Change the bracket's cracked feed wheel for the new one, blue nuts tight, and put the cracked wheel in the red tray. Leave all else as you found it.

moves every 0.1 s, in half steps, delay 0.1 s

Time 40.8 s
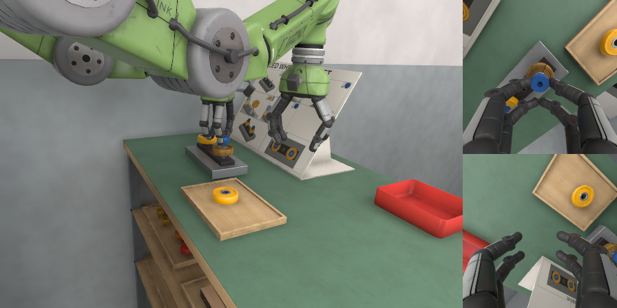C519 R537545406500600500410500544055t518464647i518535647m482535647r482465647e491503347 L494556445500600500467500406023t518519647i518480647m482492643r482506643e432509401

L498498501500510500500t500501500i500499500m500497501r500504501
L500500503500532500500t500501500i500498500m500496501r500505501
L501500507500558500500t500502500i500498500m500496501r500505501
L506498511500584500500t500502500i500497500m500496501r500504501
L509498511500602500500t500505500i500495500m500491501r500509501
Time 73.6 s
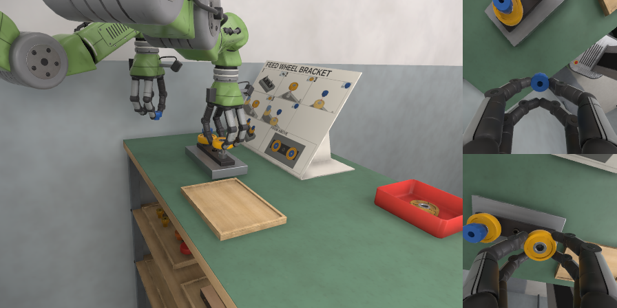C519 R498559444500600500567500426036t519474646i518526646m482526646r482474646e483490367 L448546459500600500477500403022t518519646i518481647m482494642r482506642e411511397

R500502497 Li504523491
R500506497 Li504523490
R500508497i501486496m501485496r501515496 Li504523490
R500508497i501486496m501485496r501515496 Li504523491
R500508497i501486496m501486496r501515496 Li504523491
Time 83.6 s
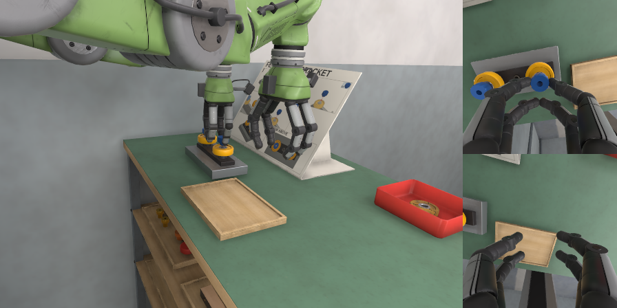C519 R526546398500600500567500426054t518465646i518535646m482535646r482465646e486494332 L494556443500600500527500404024t518520647i518480648m482493643r482507643e433499396

L502498490502442499500t500501500i500498500m500498500r500502500
L506500488502412499500t500502500i500498500m500497500r500503500
L509500485500390500500t500505499i500495499m500491501r500509501
L513498487500380500500t500508499i500494499m500486502r500514502
L515498490500380500500t500505500i500496500m500487503r500514503
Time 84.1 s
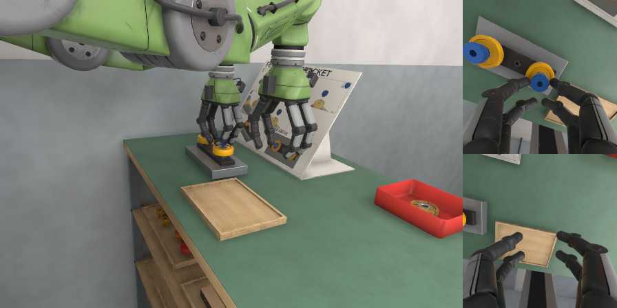C519 R526546398500600500567500426054t518465646i518535646m482535646r482465646e486494332 L496557440500600500584500446033t518524647i518475647m482487643r482513644e434502395

L516498495500380500500t500501500i500499500m500490502r500510502
L516498500500380500500
L515498503502380499500m500497501r500503501
L513498507502378499500
L512498511502378499500
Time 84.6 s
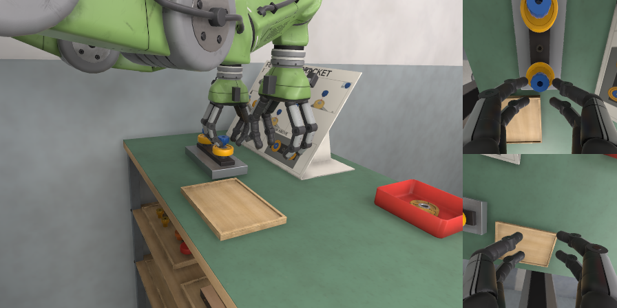C519 R526546398500600500567500426054t518465646i518535646m482535646r482465646e486494332 L501557440500600500586500552038t518527647i518473647m482474646r482525646e437503396

L508498514500378500500
L505498516500380500500
L503498516500380500500
L498498517502380499500
L493498516502378499500
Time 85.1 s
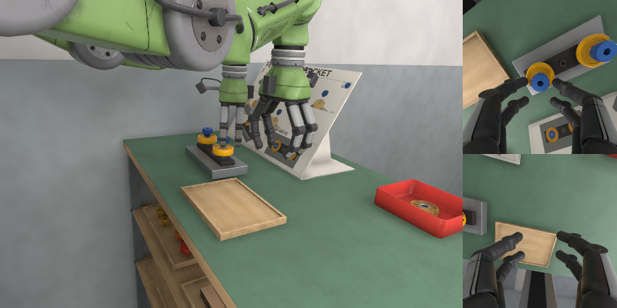C519 R526546398500600500567500426054t518465646i518535646m482535646r482465646e486494332 L503557444499600500491500600038t518527647i518473647m482474647r482526647e441501399

L487498516500380500500
L484498513500380500500
L483498511502380499500
L482498507502378499500
L478498502500378500500
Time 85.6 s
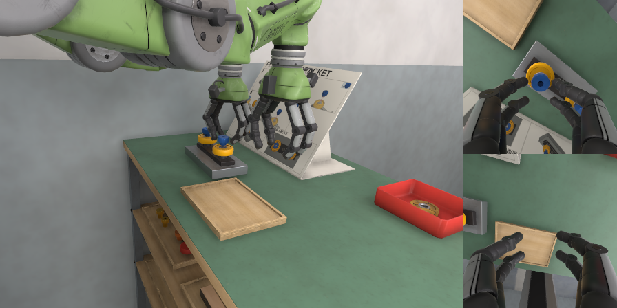C519 R526546398500600500567500426054t518465646i518535646m482535646r482465646e486494332 L500557448500600500406500535038t518527647i518473647m482474647r482526647e440502401

L479498499500380500500
L479500493500380500500
L480500491500380500500
L482498487500380500500
L487498484500386500500
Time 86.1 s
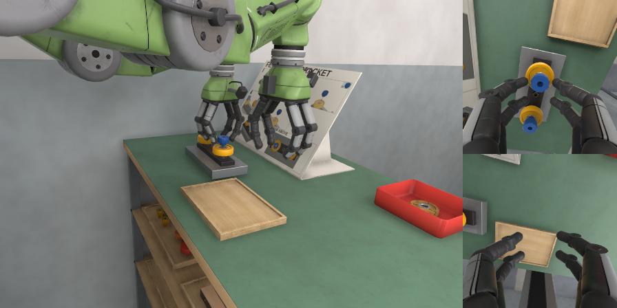C519 R526546398500600500567500426054t518465646i518535646m482535646r482465646e486494332 L495557447500600500427500431038t518527647i518473647m482474647r482526647e436507400

L493500488500428500500
L496498495500474500500
hold
hold
hold
L497498500500502500500t501495500i500506500m500505500r500495500
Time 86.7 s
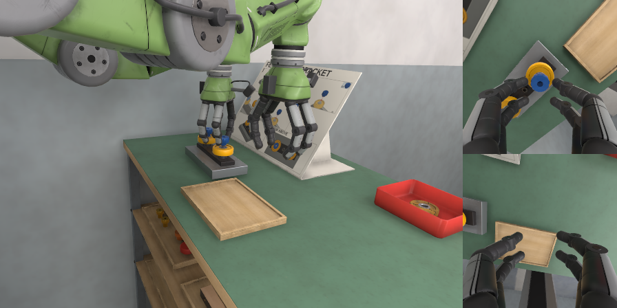C519 R526546398500600500567500426054t518465646i518535646m482535646r482465646e486494332 L494556446500600500463500407038t518527647i518473647m482474647r482526647e435509398

L497498500500504500500
L497500500500506500500t500495500i500506500m500505500r500495500
L500500500500510500500t500495500i500506500m500505500r500495500
L501498504500532500500t500495500m500505500r500495500
L502498506502558499500t500490496i500516494m500515495r500485495
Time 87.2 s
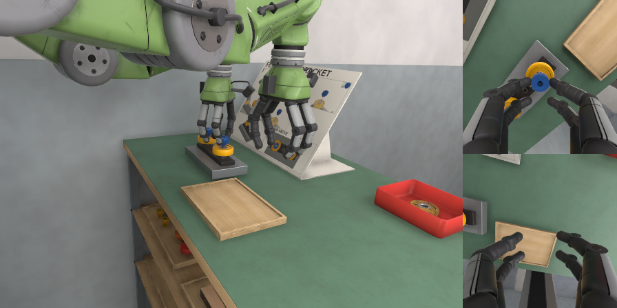C519 R526546398500600500567500426054t518465646i518535646m482535646r482465646e486494332 L494557446500600500459500409026t518521647i518479647m482480647r482520647e435508398

L508498509502588499500t500477488i500534481m500531483r500469483
L512498508500608500500t500471484i500541474m500535477r500465477
L513496507500618500500t500476488i500535480m500520488r500480488
L515496503499620498500t500478489i500533482m500517491r500483491
R497498497 L517496499500622500500t499478490i500532483m500516492r500484492
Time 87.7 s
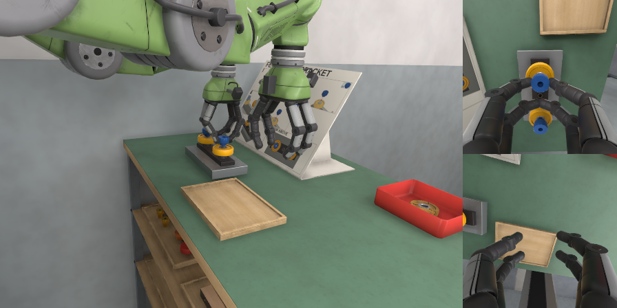C519 R526546398500600500567500426054t518465646i518535646m482535646r482465646e486494332 L497557448500600500405500468021t519519646i518482646m482495640r482505640e437505400

L516496495500622500500
L514496492500620500500
L514496489500620500500
L512496486499622498500t500479491i500531484m500515492r500485492
L507496484499620498500
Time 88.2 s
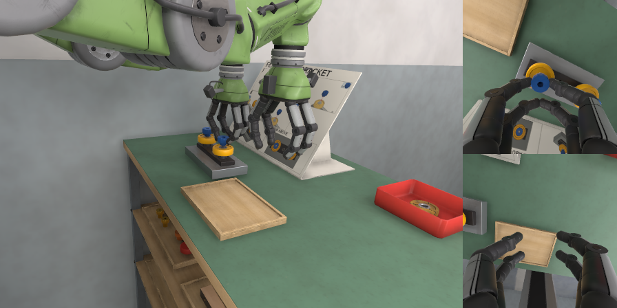C519 R526546398500600500567500426054t518465646i518535646m482535646r482465646e486494332 L502557447499600500430500571021t518519646i518482646m482495641r482505641e440501400

L503496482500620500500
L499496480502622499500
L495496481500622500500
L491496482500620500500t500480491i500530485m500514492r500486492
L487496484500620500500
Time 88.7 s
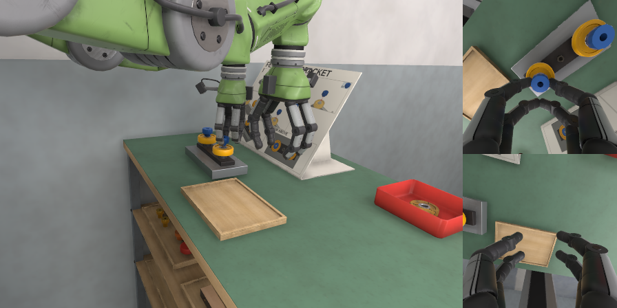C519 R526546398500600500567500426054t518465646i518535646m482535646r482465646e486494332 L503557442500600500533500594022t518519646i518482646m482495641r482505641e440502398

L484496487500622500500e487508490
L482496491500622500500e489508493
L482496494500620500500
L480496498500620500500
L480496501500622500500
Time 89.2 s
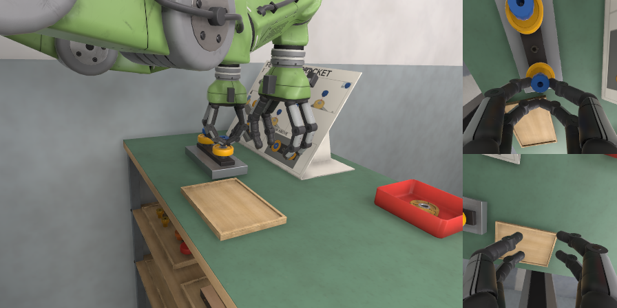C519 R526546398500600500567500426054t518465646i518535646m482535646r482465646e486494332 L499557439500600500599500512022t518519646i518481646m482495641r482505641e436504395

L481496505500622500500
L482496509500622500500
L486496514502622499500
L490496513502614499500
L493496508500572500500t500479491i500531484m500515492r500485492
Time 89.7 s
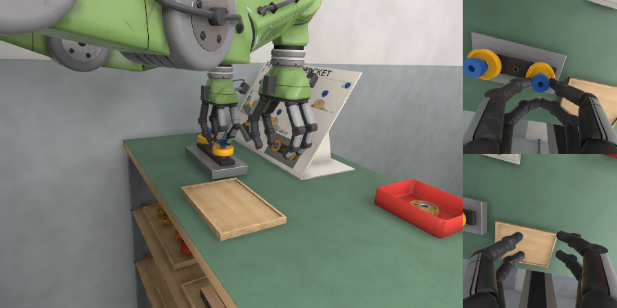C519 R526546398500600500567500426054t518465646i518535646m482535646r482465646e486494332 L495557442500600500553500416022t518519646i518482646m482495641r482505641e433502395

hold
hold
hold
hold
hold
hold
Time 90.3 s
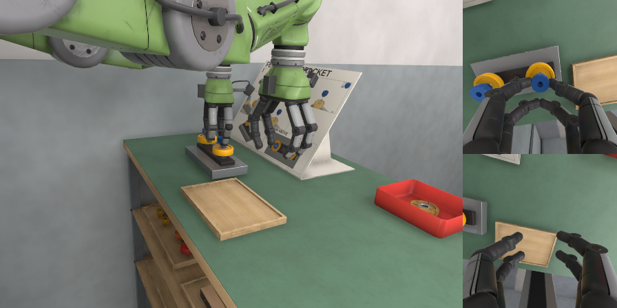C519 R526546398500600500567500426054t518465646i518535646m482535646r482465646e486494332 L494557443500600500525500403022t518519646i518481646m482495641r482505641e433501396

Lt500480491i499530485m500514492r500486492
L497494497
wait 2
L497494497502498499500t500484494i499524490m500511495r500489495
L497494497502490499500t500495498i500509497m500504498r500496498
L499496493499468498500t500501500i500499500m500499500r500501500
L501496489499442498500t500501500i500499500m500499500r500501500
L504496486500412500500t500502500i500499500m500499500r500501500
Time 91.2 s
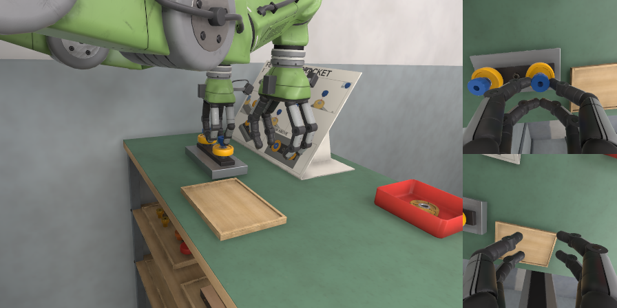C519 R526546398500600500567500426054t518465646i518535646m482535646r482465646e486494332 L494557442500600500541500409025t518521646i518479647m482493642r482507642e433501395

L509498485500392500500t500502500i500499500m500498500r500502500
L514500489500382500500t500504500i500496499m500493501r500507501
L515500490500380500500t500505500i500496499m500487503r500513503
L516500495500378500500t500502501m500487504r500513504
L517500499500378500500m500489503r500511503
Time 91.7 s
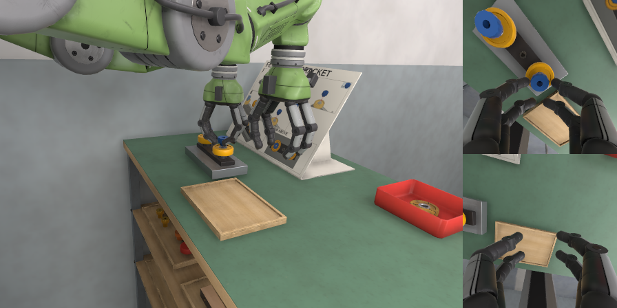C519 R526546398500600500567500426054t518465646i518535646m482535646r482465646e486494332 L498557439500600500599500486035t518526646i518475646m482484644r482516644e435503395

L515498503500378500500
L513498507500380500500m500496501r500504501
L512498511502380499500
L510498512502380499500
L506498513500378500500
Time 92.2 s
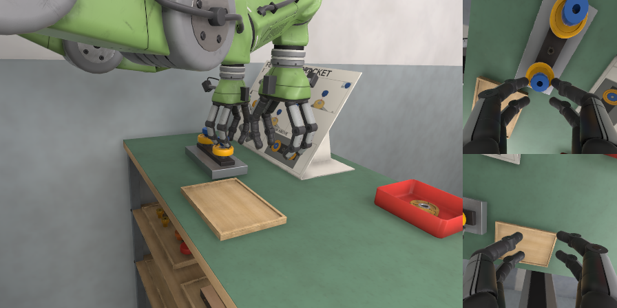C519 R526546398500600500567500426054t518465646i518535646m482535646r482465646e486494332 L502557442500600500556500583035t518525647i518474646m482475646r482525646e439503397

L501496517500378500500
L497496518500380500500
L494498518500380500500
L490498516500378500500
L486498514502378499500
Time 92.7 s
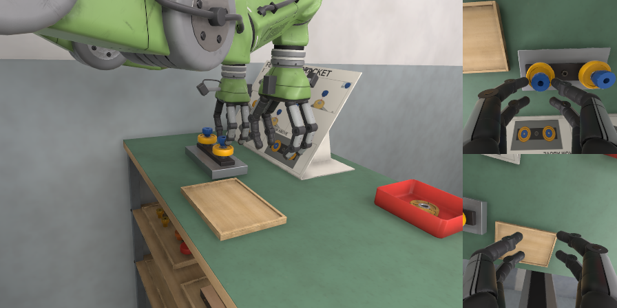C519 R526546398500600500567500426054t518465646i518535646m482535646r482465646e486494332 L503557446500600500449500586035t518525647i518474646m482475646r482525646e441501400

L482500509502380499500
L479498506500380500500
L478498502500378500500
L479500499500380500500
L479498493500380500500
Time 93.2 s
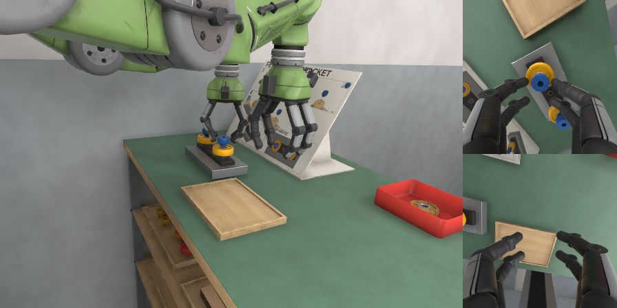C519 R526546398500600500567500426054t518465646i518535646m482535646r482465646e486494332 L498557448500600500400500492035t518525647i518474646m482475646r482525646e438504401

L481498492500378500500
L484500487500378500500
L487498484500388500500
L491498489500430500500
L495498494500474500500
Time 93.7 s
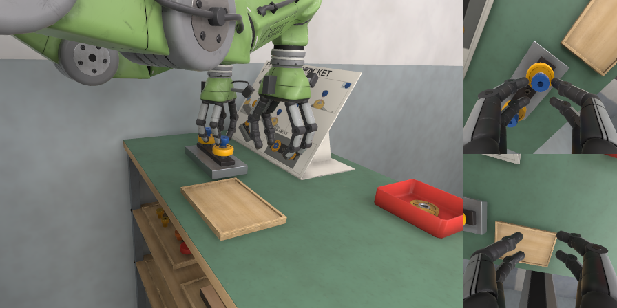C519 R526546398500600500567500426054t518465646i518535646m482535646r482465646e486494332 L494557446500600500458500409035t518525647i518474646m482475646r482525646e435508398

hold
hold
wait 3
L497500500
hold
hold
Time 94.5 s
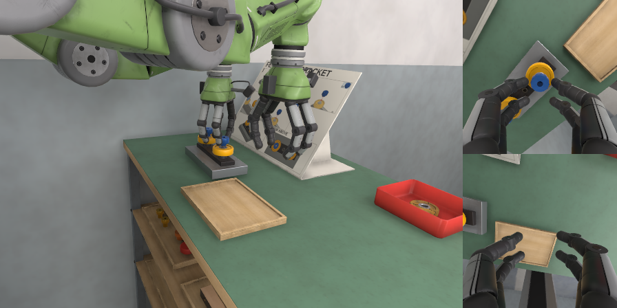C519 R526546398500600500567500426054t518465646i518535646m482535646r482465646e486494332 L494557446500600500462500408035t518525647i518474646m482475646r482525646e435509398

hold
Lt500494499i500505500m500504500r500495500
L499498498500502500500i500509500
L498498501500506500500t500494499i500504500m500504500
L498498501500512500500t501500500i500504500m500504500r500495500
L501498504500532500500i500499500m500504500
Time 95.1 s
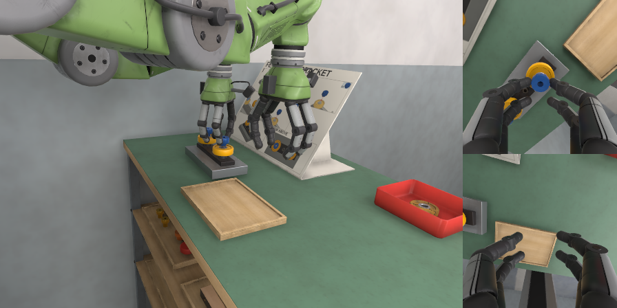C519 R526546398500600500567500426054t518465646i518535646m482535646r482465646e486494332 L494557446500600500459500409026t518521646i518479646m482479646r482520646e435508398

L503498507500558500500t500485495i500521492m500520492r500480492
L508500509500586500500t500470485i500541477m500538477r500462477
L510498510499608498500t500462477i500549464m500544467r500456466
L513498507499620498500t500466481i500544471m500529480r500471480
L517498505502622499500t499470484i500540475m500524485r500476484
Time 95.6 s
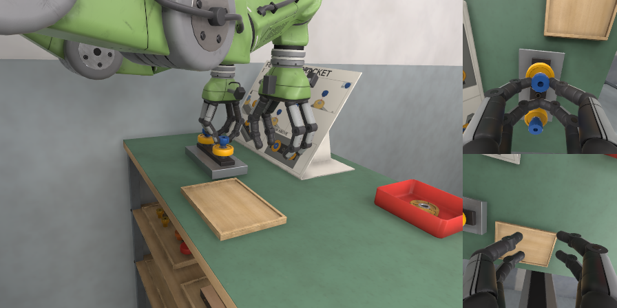C519 R526546398500600500567500426054t518465646i518535646m482535646r482465646e486494332 L497557448500600499409500459021t519519646i518482645m482495640r482504640e437506400

L517496499502620499500t499473486i500538478m500522487r500478487
L516496495500620500500t499474487i500536480m500520489r500480488
L515498493500620500500t500475488i500535481m500519489r500481489
L514498489500620500500t500476489i500534482m500518490r500482490
L512498486502622499500i500533483r500483490
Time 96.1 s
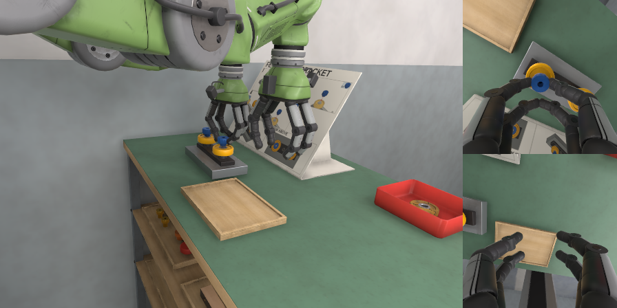C519 R526546398500600500567500426054t518465646i518535646m482535646r482465646e486494332 L501557447500600500423500564021t518519646i518482646m482494641r482505641e440502401

L507498484499622498500t500477489m500517491
L503498482500620500500t500477490i500532484r500484491
L501498482500620500500t500478490m500516492
L495498481500622500500
L491498482500622500500i500531485m500515492r500485492
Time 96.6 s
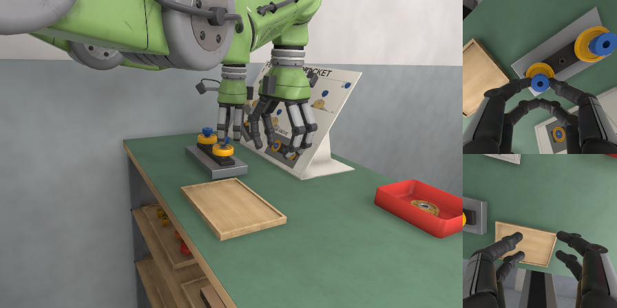C519 R526546398500600500567500426054t518465646i518535646m482535646r482465646e486494332 L503557443500600500524500597022t519519646i518481646m482494641r482505641e440501399

L487498484500620500500t500479491
L484498487500620500500i500530485r500486492
L482498491499622498500t500480491m500514492
L481498495499622498500e486508496
L480498498500622500500
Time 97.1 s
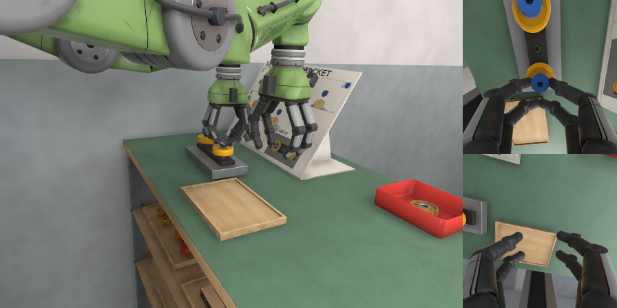C519 R526546397500600500567500426054t518465646i518535646m482535646r482465646e486494332 L499557440500600500598500522022t519519646i518481646m482494641r482505641e437503396

L481498502500622500500
L482498507500622500500
L483498511500620500500
L487498513500620500500
L490498513500614500500
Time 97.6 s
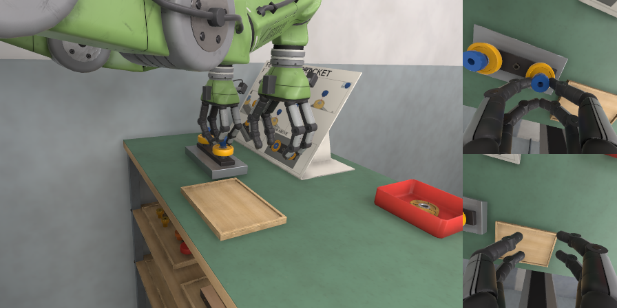C519 R526546398500600500567500426054t518465646i518535646m482535646r482465646e486494332 L495557441500600500562500422022t519519646i518481646m482494641r482505641e434502395

L493498508499572498500
L497498503499526498500
hold
hold
L499498498502496499500t500484494i500524490m500511495r500489495
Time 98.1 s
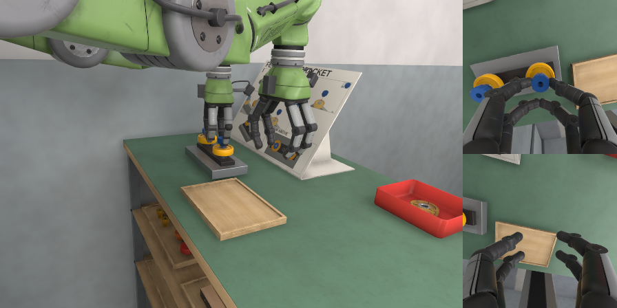C519 R526546398500600500567500426054t518465646i518535646m482535646r482465646e486494332 L494557443500600500523500403022t519519646i518481646m482494641r482505641e433501396

L497498497500490500500t500495498i500509497m500504498r500496498
L499498493500468500500t500501500i500499500m500499500r500501500
L502498490500442500500t500501500i500499500m500499500
L507498487500412500500t500501500i500499500m500499500r500501500
L509498485500390500500t500502500i500498500m500498500r500502500
